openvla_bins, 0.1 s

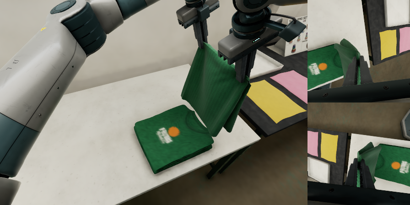R 277 -81 469, 38 49 78, -85 52 8, 8. L 196 -235 605, 38 49 78, 85 -52 -8, 8. Base. Head 0 48. Camera 738, 0 -67 -75

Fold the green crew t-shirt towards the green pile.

128 128 128 128 128 128 14 128 128 128 128 128 128 13 128 128 128 128 128
